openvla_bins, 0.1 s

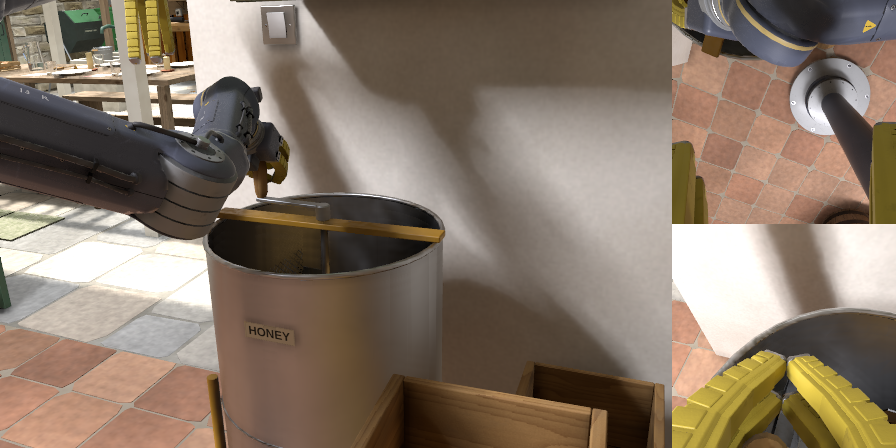R -118 -98 1294, 24 36 90, 96 5 -27, 0. L -283 -257 1056, 4 94 33, 9 33 -94, 110. Camera 751, -4 -94 -33

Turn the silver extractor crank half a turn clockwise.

127 128 128 128 128 128 0 127 128 128 128 128 128 255
